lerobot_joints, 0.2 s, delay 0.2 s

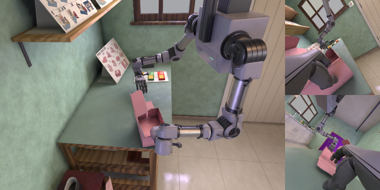R joints 3 38 73 112 -97 -102, 350 -322 862, 0 62 -79, 0 79 62, 62, tips 15 8 125, 24 85 125, 5 85 125, -14 85 121, -36 86 110. L joints -1 8 103 68 -99 -82, 351 128 850, -4 -38 -93, 10 92 -38, 5, tips 15 -33 124, 21 -54 126, 5 -53 125, -11 -52 122, -30 -54 109. Torso joints 532. Base. Camera 553 811 1653, -13 -80 -58, -98 19 -4
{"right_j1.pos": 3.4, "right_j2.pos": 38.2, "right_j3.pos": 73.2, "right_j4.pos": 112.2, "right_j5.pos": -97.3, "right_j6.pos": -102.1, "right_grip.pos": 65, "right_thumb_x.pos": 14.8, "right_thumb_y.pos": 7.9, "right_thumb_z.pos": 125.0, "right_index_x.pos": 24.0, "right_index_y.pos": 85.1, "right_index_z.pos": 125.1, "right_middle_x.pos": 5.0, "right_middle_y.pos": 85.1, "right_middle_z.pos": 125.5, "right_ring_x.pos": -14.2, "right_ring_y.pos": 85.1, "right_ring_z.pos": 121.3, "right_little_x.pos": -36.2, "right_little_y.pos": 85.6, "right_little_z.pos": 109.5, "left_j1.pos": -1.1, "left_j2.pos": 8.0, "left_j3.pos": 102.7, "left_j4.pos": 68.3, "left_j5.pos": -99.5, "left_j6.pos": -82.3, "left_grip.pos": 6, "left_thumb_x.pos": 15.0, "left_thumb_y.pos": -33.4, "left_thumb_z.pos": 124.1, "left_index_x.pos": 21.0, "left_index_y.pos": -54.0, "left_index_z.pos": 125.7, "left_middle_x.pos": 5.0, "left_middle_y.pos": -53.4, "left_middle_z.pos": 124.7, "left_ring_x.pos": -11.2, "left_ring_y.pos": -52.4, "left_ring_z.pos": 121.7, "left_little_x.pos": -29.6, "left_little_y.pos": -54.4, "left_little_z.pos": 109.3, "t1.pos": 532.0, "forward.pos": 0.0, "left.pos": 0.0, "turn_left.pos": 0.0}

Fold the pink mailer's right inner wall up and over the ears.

{"right_j1.pos": 3.2, "right_j2.pos": 38.0, "right_j3.pos": 73.7, "right_j4.pos": 112.1, "right_j5.pos": -97.0, "right_j6.pos": -101.8, "right_grip.pos": 65, "right_thumb_x.pos": 14.8, "right_thumb_y.pos": 7.9, "right_thumb_z.pos": 125.0, "right_index_x.pos": 23.5, "right_index_y.pos": 85.5, "right_index_z.pos": 125.2, "right_middle_x.pos": 5.0, "right_middle_y.pos": 85.3, "right_middle_z.pos": 125.5, "right_ring_x.pos": -14.5, "right_ring_y.pos": 85.2, "right_ring_z.pos": 121.3, "right_little_x.pos": -36.1, "right_little_y.pos": 84.6, "right_little_z.pos": 109.6, "left_j1.pos": 0.3, "left_j2.pos": 15.8, "left_j3.pos": 91.0, "left_j4.pos": 90.1, "left_j5.pos": -95.0, "left_j6.pos": -91.8, "left_grip.pos": 0, "left_thumb_x.pos": 17.8, "left_thumb_y.pos": -55.1, "left_thumb_z.pos": 116.0, "left_index_x.pos": 20.2, "left_index_y.pos": -41.7, "left_index_z.pos": 121.3, "left_middle_x.pos": 5.0, "left_middle_y.pos": -49.8, "left_middle_z.pos": 122.9, "left_ring_x.pos": -11.3, "left_ring_y.pos": -50.2, "left_ring_z.pos": 120.9, "left_little_x.pos": -29.7, "left_little_y.pos": -53.1, "left_little_z.pos": 109.5, "t1.pos": 531.9, "forward.pos": -0.1, "left.pos": -0.1, "turn_left.pos": 0.0}
